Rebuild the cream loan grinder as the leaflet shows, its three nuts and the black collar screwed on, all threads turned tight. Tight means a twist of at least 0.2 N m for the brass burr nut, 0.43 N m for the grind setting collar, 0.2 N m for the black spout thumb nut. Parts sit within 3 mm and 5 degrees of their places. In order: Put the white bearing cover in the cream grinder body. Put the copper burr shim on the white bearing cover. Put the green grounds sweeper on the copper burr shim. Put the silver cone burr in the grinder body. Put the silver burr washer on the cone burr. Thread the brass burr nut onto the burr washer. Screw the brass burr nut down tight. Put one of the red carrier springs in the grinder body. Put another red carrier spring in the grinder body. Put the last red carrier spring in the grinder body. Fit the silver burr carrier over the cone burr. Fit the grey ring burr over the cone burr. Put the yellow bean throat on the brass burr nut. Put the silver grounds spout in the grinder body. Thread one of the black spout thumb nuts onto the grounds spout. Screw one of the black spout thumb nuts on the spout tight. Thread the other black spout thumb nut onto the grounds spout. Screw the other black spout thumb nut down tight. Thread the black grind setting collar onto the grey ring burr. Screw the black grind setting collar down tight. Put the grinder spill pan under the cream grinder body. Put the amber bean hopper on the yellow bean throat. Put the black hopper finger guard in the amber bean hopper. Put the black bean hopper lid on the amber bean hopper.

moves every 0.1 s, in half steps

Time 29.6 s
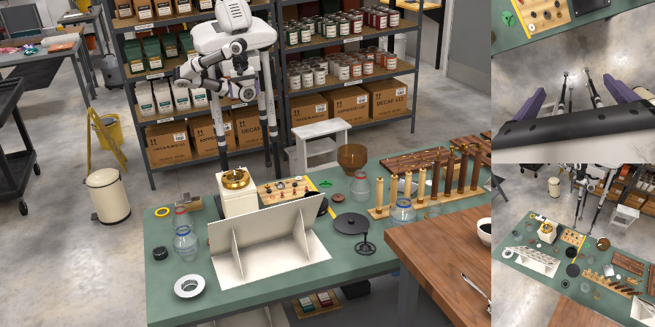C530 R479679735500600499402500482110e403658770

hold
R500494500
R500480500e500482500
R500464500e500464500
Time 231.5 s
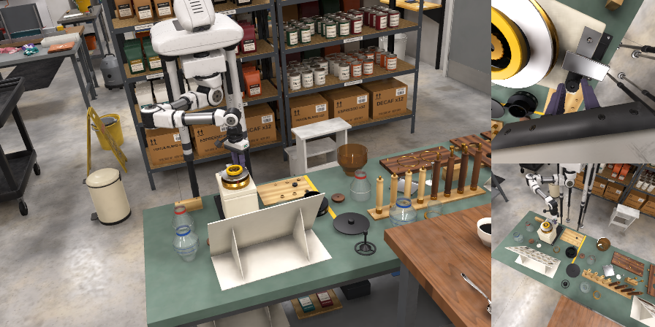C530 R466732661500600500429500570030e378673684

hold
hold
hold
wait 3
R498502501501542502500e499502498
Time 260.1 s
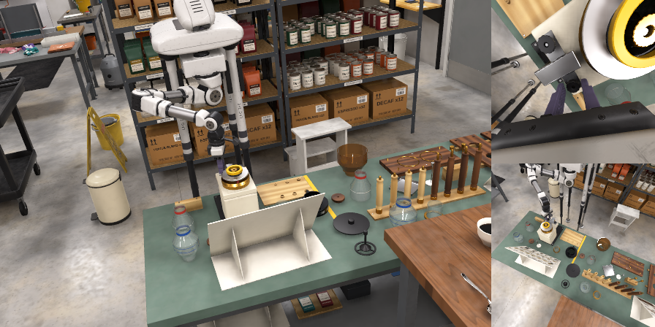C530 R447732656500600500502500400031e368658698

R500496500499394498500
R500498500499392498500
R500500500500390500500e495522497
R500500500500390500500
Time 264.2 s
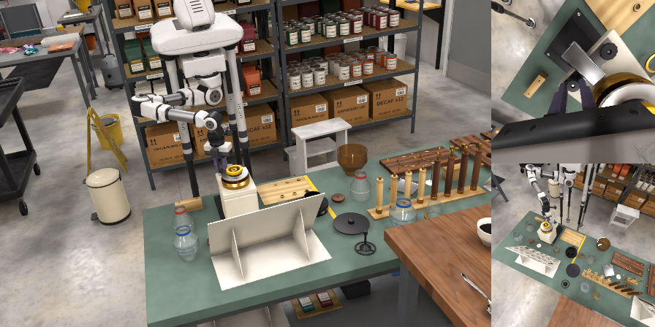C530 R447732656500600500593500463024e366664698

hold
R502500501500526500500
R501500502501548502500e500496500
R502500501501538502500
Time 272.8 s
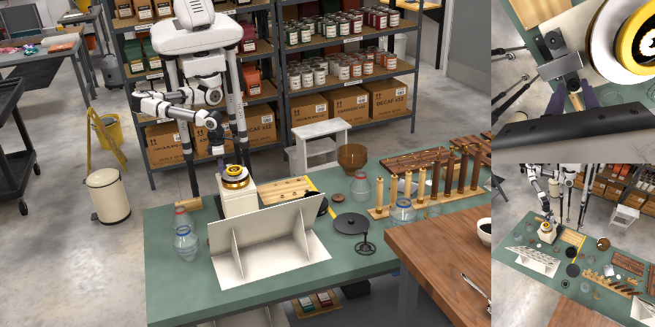C530 R447731656500600500517500401031e367660698

R500500500500402500500
R502500499501402498500
R502500499501400498500
R500500500500400500500
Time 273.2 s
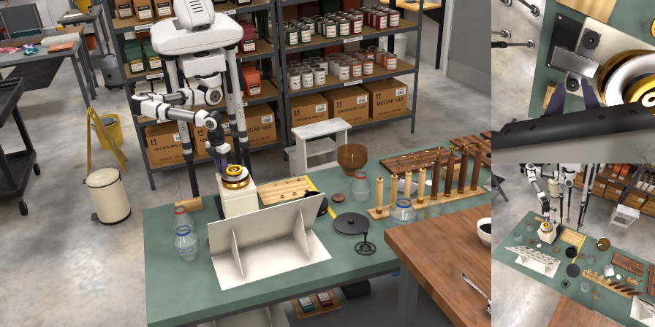C530 R447731656500600501578500437031e367663698

R500502500498400501500e496518499
R500502500499402498500
R500502500499408498469
R500502500500440500500
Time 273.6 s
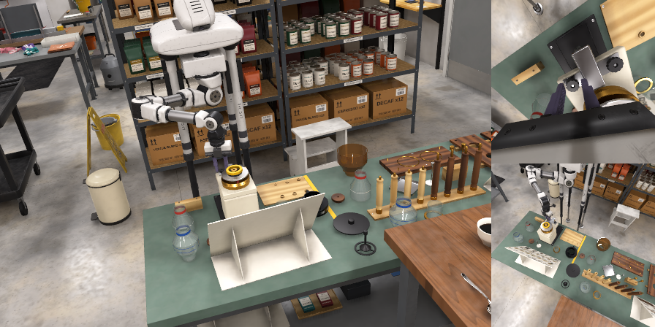C530 R447731656500600500600500502031e366666697

hold
R500500500
hold
hold
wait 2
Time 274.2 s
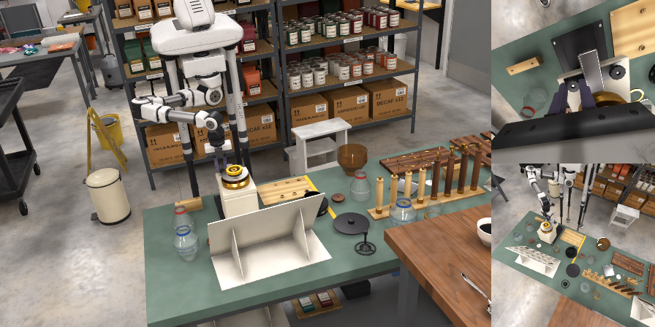C530 R447732656500600500599500512023e366666697

R502500499500540500500
R502500499500582500500
R502500499500600500500
R500500500500594500500e501492502
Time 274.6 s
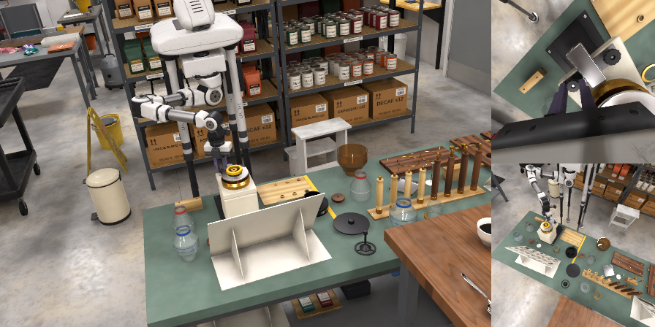C530 R447732656500600500594500467023e367664697

R500500500500560500500
R502500499500524500500
hold
hold
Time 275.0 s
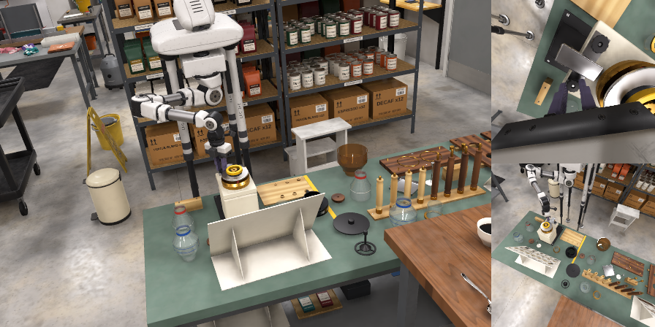C530 R447732656500600500582500443023e367664698

R500500500500540500500
R500500500501582502500
R500500500501600502500
R500500500501594502500
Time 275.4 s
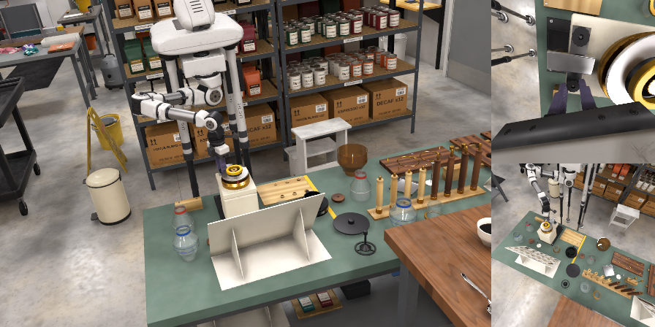C530 R447732656500600500548500412023e367661698

R500500500500560500500e502496499
hold
hold
R500500500500500500500
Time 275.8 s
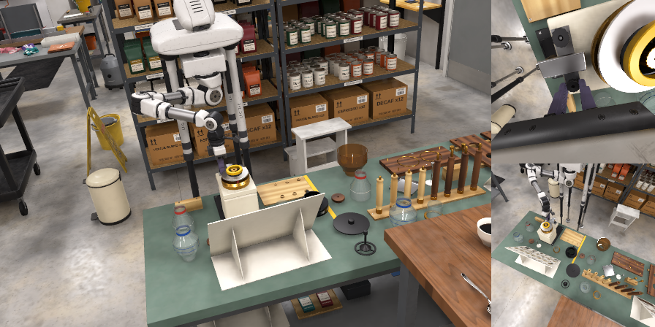C530 R447732656500600500523500403023e367661698

R500500500500504500500
R500500500500520500500
R500500500500536500500
R500500500500546500500
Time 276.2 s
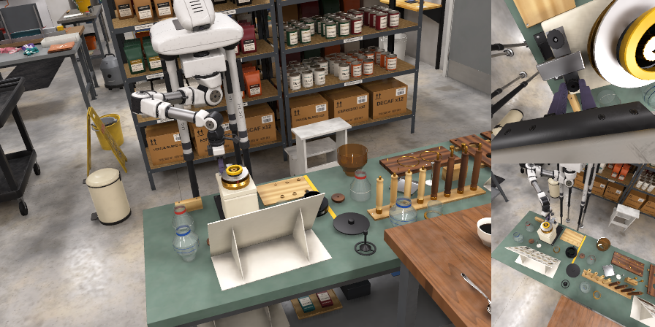C530 R447732656500600500509500400023e367660698

R500500500500544500510
R500500500500528500508
hold
hold
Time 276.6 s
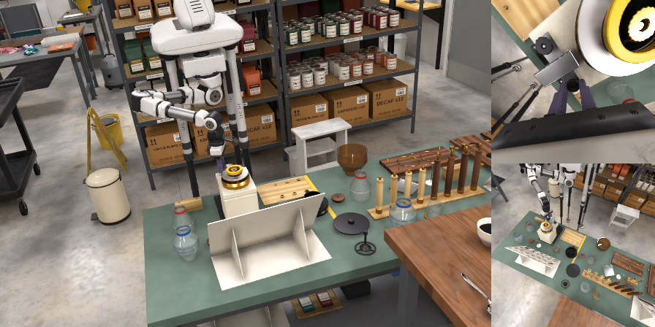C530 R447732656500600500488500401023e367659698

hold
hold
R500498500500492500500
R500498500500454500500
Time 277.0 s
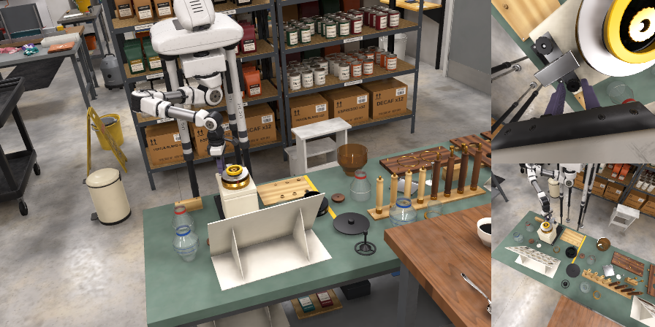C530 R447732656500600500490500400031e367659698

R500496500500412500500
R500496500500388500500e497522497
R500498500500384500500
R502502499499384498500
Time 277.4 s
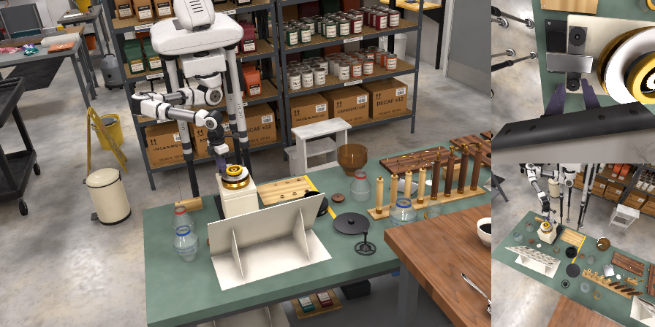C530 R447731656500600500559500419031e367662698

R500504500499384498500
R500502500500384500500
R500502500500392500469
R500502500500430500500
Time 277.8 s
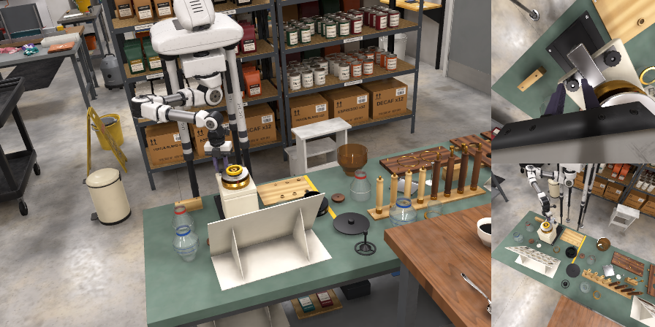C530 R447731656500600500599500488031e367665697

R500500500
R500498500500496500500
hold
hold
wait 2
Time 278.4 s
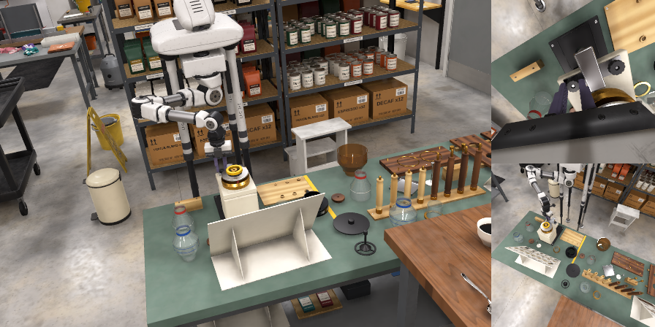C530 R447732656499600500600501500022e366666697

R502500499500540500500e498502501
R502500499500582500500
R502500499500600500500
R500500500500596500500
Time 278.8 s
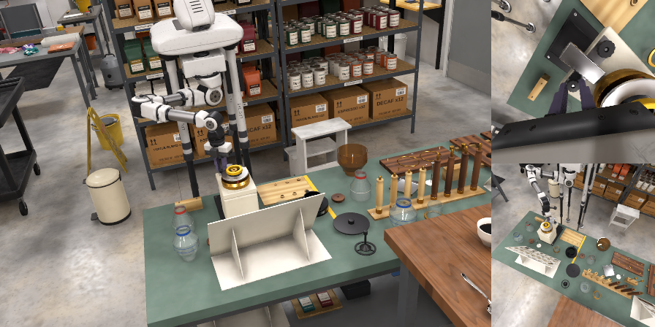C530 R447732656500600500586500449022e367665697

R500500500500562500500
R500500500500526500500
hold
hold
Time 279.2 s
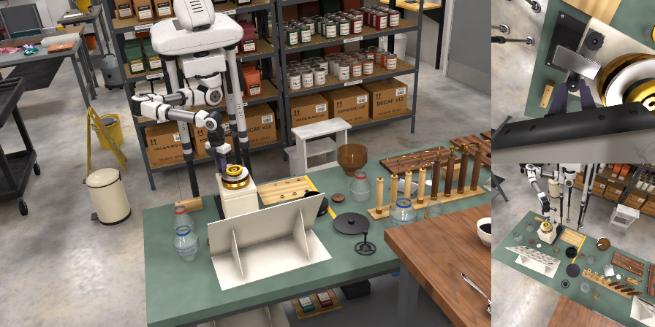C530 R447732656500600500575500434022e367663698

R500500500500542500500
R500500500501584502500
R500500500501602502500e504488499
R500500500501596502500
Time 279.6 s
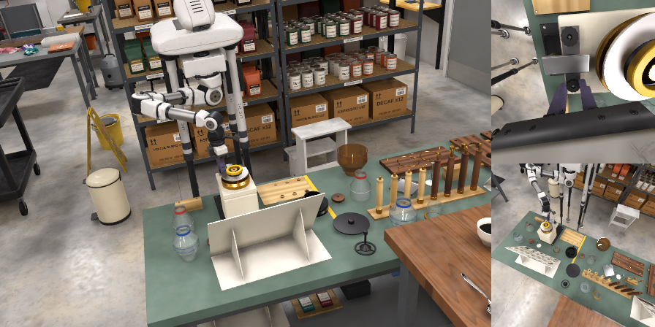C530 R447732656500600500530500405024e367661698

R500500500500564500500
hold
hold
hold
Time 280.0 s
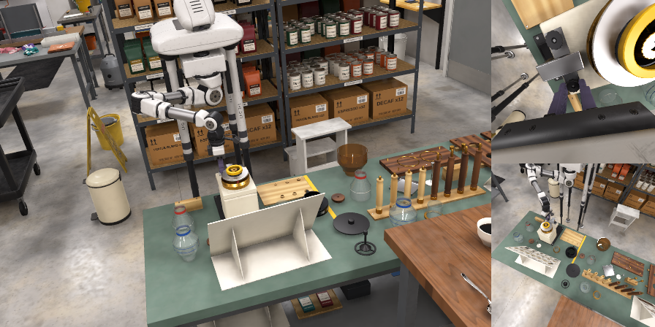C530 R447732656500600500511500401023e367660698

R500500500500524500500
R500500500500542500500
R500500500501532502500
hold
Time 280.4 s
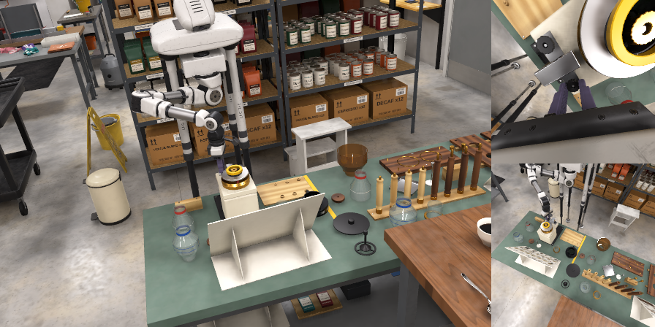C530 R447732656500600500491500400022e368659698

R500500500500504500500
hold
R500500500500504500510
R500500500500502500509
hold
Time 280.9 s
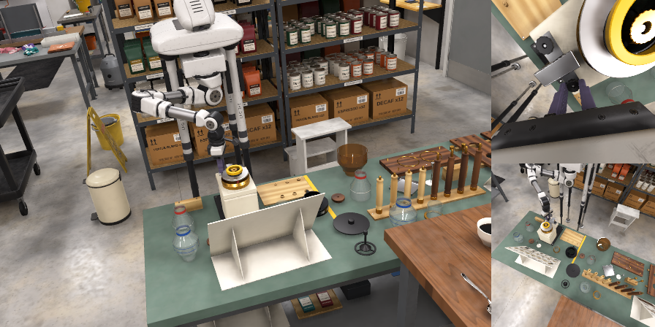C530 R447732656500600500491500400022e368659698

hold
hold
hold
R500498500
R500490500
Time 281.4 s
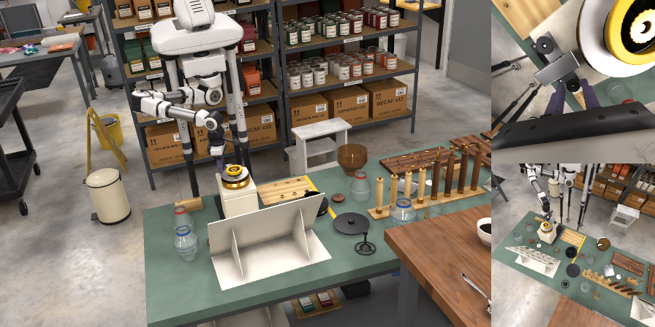C530 R447732656500600500490500400031e368659698

R502478499
R512458498500492500500
R525444494500482500500
R547442490500464500500
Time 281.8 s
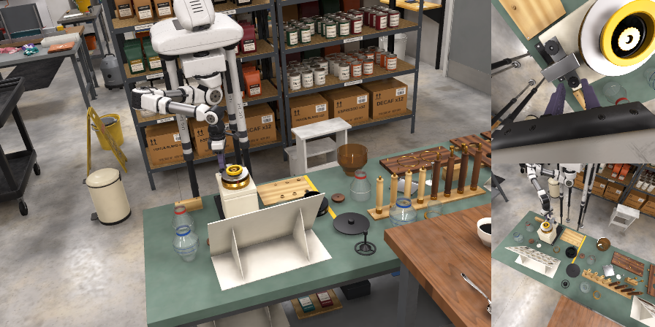C530 R450723656500600500496500400031e369655697

R567452486500450500500
R585478482502438499500e562510437
R594504479502430499500e572526428
R598522478500426500500
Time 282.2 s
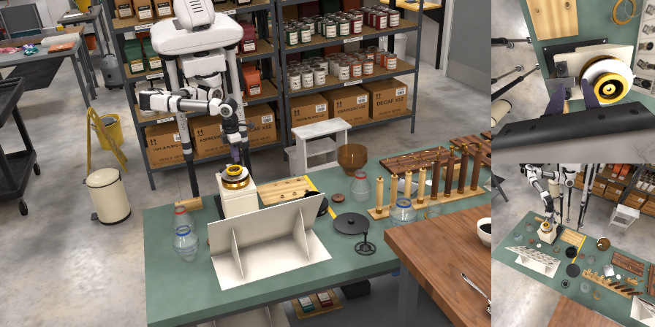C530 R466718653500600501539501408031e382656685

R600528478499426498540
R602530479499426498540
R600534480499424498540
R600534480499424498540
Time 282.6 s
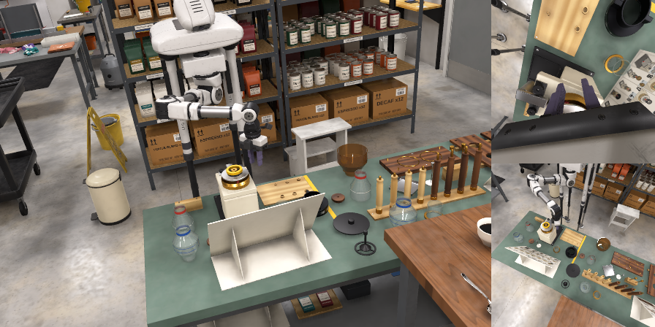C530 R488724648500600501581501442038e401662673

R600532480499424498540
R602530477499424498539
R602532477499426498500
R602534477499426498500
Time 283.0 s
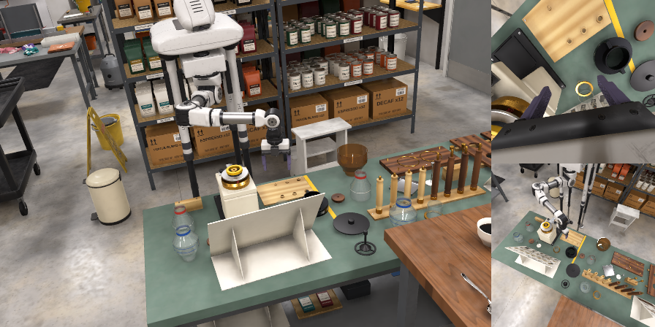C530 R509731644499600501600501493092e422668666

R600534480499424498500
R600532478499424498500
R598534478498428499500
R586544480498438499500
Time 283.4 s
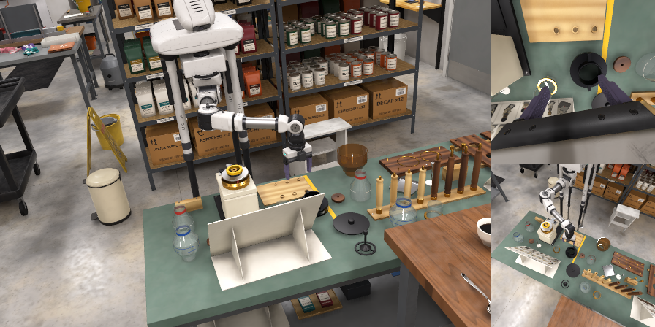C530 R530737639499600501589501546092e444674665

R569556485499450498500
R541570490499468498500
R519580494499484498500
R505566496
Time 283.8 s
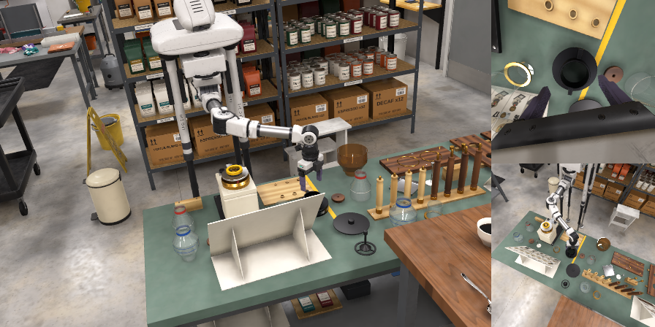C530 R541751637499600501574500568092e456682667

R499544498
R498520499
R500508500
R500502500
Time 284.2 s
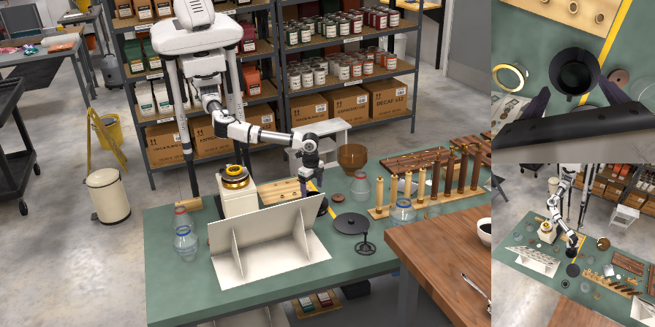C530 R541757637500600500573500568092e456685667

hold
hold
R502504499
R504512499
R504522501
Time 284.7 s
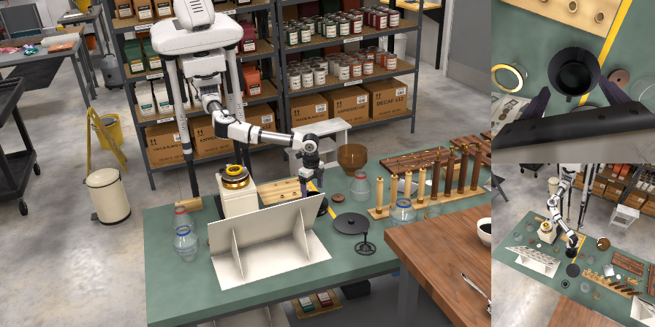C530 R541759637500600500574500568092e457686667

R504528501
R502528501
R502526501
R500520500
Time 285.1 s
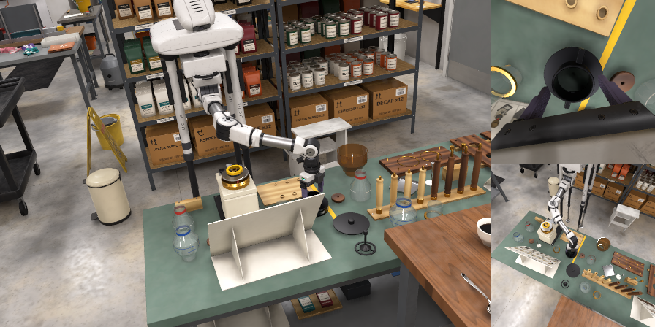C530 R542764637500600500574500568092e458689668

R500512500
R500506500
hold
R500500500
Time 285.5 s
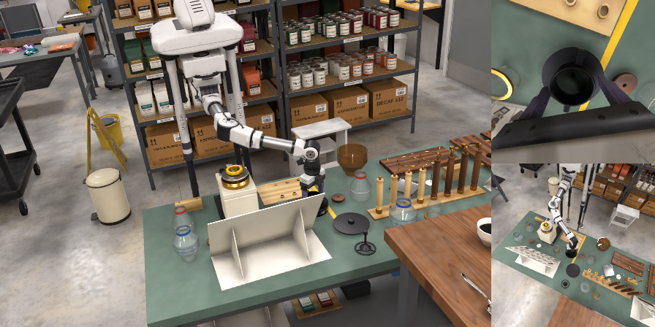C530 R542766637500600500574500568092e459690668

R500498500500500500460
R500498500500500500460
R500500500500500500460
hold
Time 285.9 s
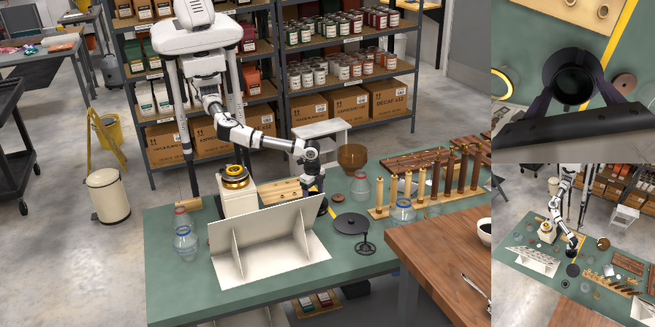C530 R542766637500600500574500568078e459690668

R500500500500500500460
R500500500500500500490
R500500500500500500490
R500500500500500500490
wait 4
R500490500
R498476501500498500500
R493450498499492498500
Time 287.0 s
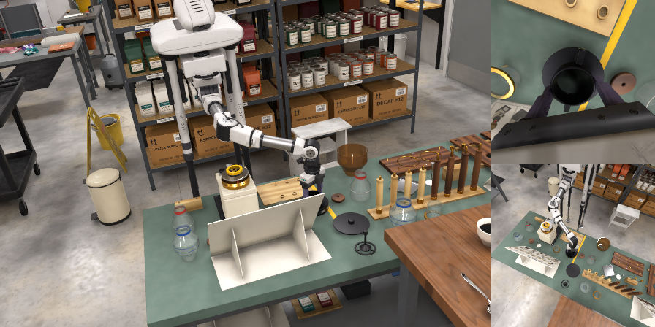C530 R542764637500600500573500568077e458689668

R483432499499480498500
R466418498500460500500
R449414497502440499500
R436412497502426499500
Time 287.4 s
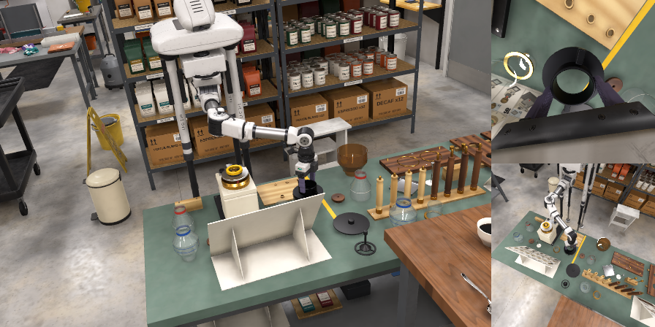C530 R535748637500600500552500585077e449680665

R428414497502418499500e425460494
R426414498502414499500e424466496
R424416498502412499500
R424416496500410500500
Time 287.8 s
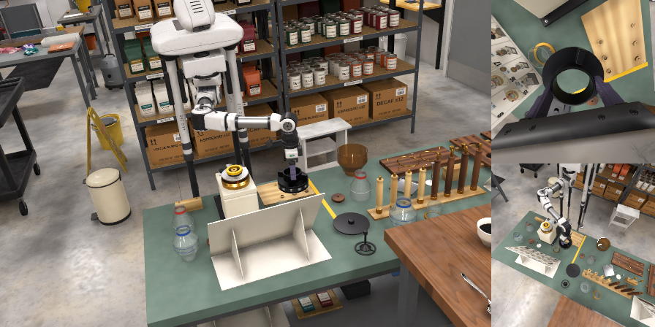C530 R520730636500600500493500600077e433672664

R422422497500410500500
R424420496502410499500
R422420497502408499500
R422420497502408499500
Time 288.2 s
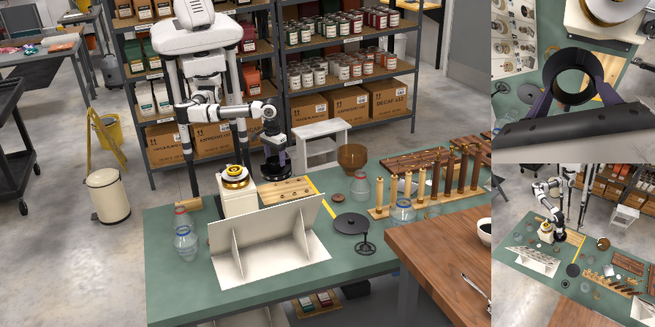C530 R503714636500600500432500574077e418665667

R422422497502408499500
R420432497502406499500e438470523
R417446496500402500500e434466529
R413462497500400500500e432476531
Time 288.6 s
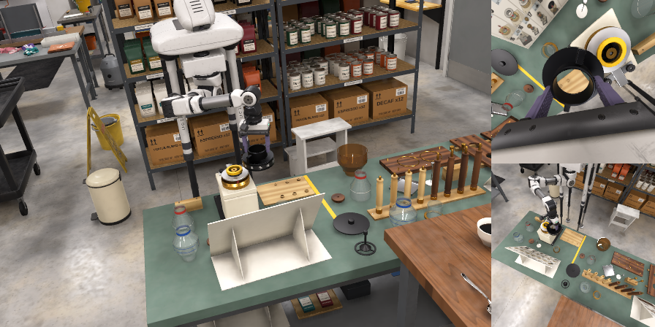C530 R486700635500600500401500513077e404659672

R411476498502398499500e431478536
R413488497502398499500e433492535
R420496497502404499500
R437512498500424500500
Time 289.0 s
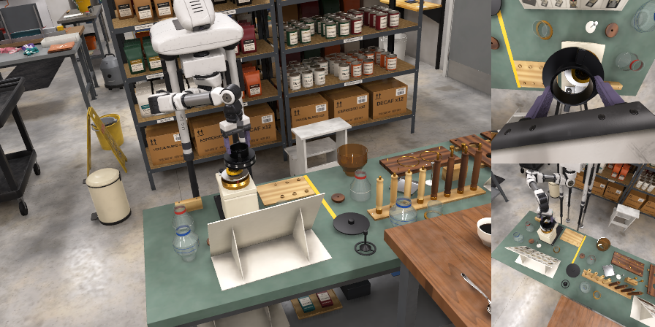C530 R468697635500600500417500444077e391658679

R456526499500448500500
R479528500500472500500
R494522500
R500512500
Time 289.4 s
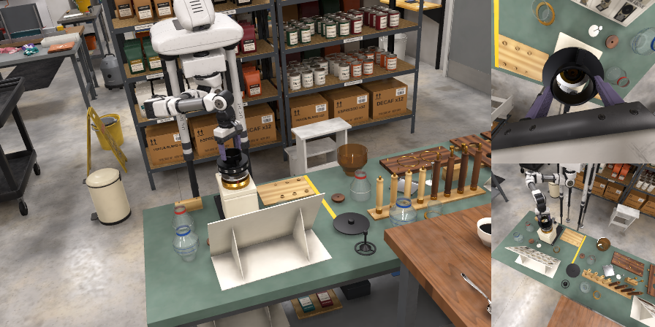C530 R462703635500600500434500425077e386662681

hold
hold
hold
R500500500
R500504500
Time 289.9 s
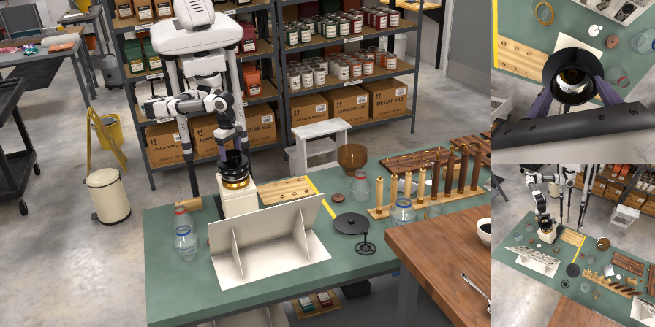C530 R462704635500600500434500425077e386663681

R501512502
R502518501
R502522499
R502522499
